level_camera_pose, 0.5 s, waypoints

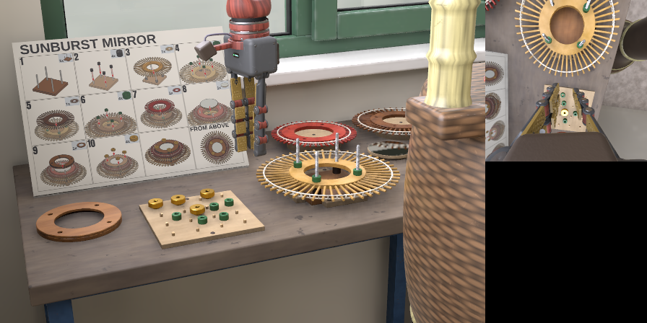R 7 354 1104, 1 100 1, 51 0 -86, 28. Camera 474, -1 33 94, 100 3 0
R502588526501600501551500414028

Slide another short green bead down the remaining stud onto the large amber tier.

R491606523500600500549500413028
